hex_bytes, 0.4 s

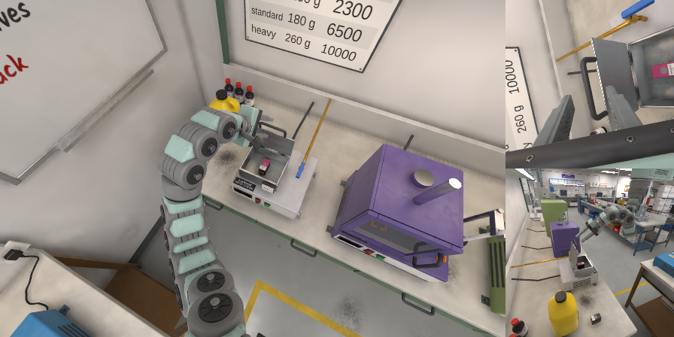R 45 544 450, 52 67 53, -29 72 -63, 46. Camera 946, 0 88 47, 100 0 0

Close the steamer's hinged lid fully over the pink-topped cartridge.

8067E87FE805803813943
